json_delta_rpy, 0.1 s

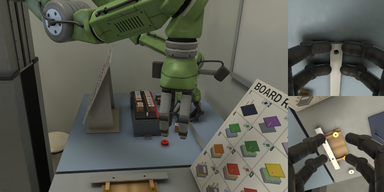R 377 -442 195, 0 0 -100, -34 -94 0, 28, tips 18 -22 147, 18 21 147, -18 22 147, -18 -22 147. L 528 -31 -3, 0 0 -100, 100 1 0, 12, tips 19 14 130, 18 -14 130, -18 -14 130, -18 14 130. Base. Camera 259 -884 434, 11 93 -36, 99 -11 2

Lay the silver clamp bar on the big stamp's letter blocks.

{"left": {"position": {"x": 0.4, "y": 0.0, "z": 2.4}, "grip": 0.00}}
